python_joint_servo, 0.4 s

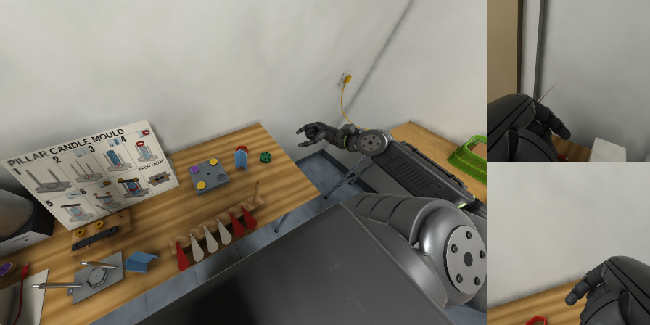R joints -56 49 52 127 90 -35 40, 382 -392 253, 41 71 -58, 86 -50 0, 30, tips 13 10 105, 13 68 105, 5 37 62, -8 34 55, -18 33 50. L joints 104 2 109 75 -137 -19 95, 539 671 351, 60 47 -64, 61 -79 0, 36, tips 13 -6 105, 13 -73 105, 5 -37 62, -8 -34 55, -18 -33 50. Torso joints 793. Base. Head -27 54. Camera 118 -34 654, 53 -27 -81, -46 -89 0
right.servo_j([-0.980, 0.857, 0.907, 2.211, 1.571, -0.603, 0.700])
right.gripper.move(0.030)
right.move_thumb(0.013, 0.010, 0.105)
right.move_index(0.013, 0.068, 0.105)
right.move_middle(0.005, 0.037, 0.062)
right.move_ring(-0.008, 0.034, 0.055)
right.move_little(-0.018, 0.033, 0.050)
left.servo_j([1.820, 0.027, 1.901, 1.314, -2.394, -0.335, 1.660])
left.gripper.move(0.036)
left.move_thumb(0.013, -0.006, 0.105)
left.move_index(0.013, -0.073, 0.105)
left.move_middle(0.005, -0.037, 0.062)
left.move_ring(-0.008, -0.034, 0.055)
left.move_little(-0.018, -0.033, 0.050)
torso.move(0.793)
base.move(0.000, 0.000, 0.000)
head.move(-0.480, 0.935)

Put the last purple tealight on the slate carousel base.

right.servo_j([-0.979, 0.857, 0.905, 2.210, 1.571, -0.602, 0.698])
right.move_thumb(0.012, 0.011, 0.105)
right.move_little(-0.017, 0.032, 0.050)
left.servo_j([1.725, -0.031, 1.975, 1.369, -2.422, -0.361, 1.705])
left.move_thumb(0.013, -0.005, 0.105)
left.move_middle(0.005, -0.037, 0.063)
left.move_ring(-0.009, -0.033, 0.055)
left.move_little(-0.018, -0.033, 0.049)
